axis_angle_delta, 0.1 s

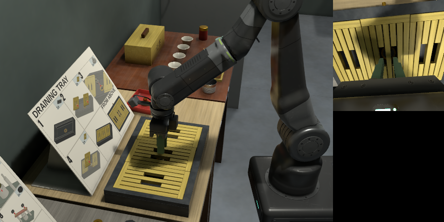R 465 -33 82, 0 0 -100, -23 -97 0, 22. Camera 460 941 864, -1 -83 -56, -100 1 0

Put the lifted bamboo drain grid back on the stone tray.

position: -1.1 0.3 3.3; rotation: -0.05 0.99 0.13 0.1; gripper: 2.3
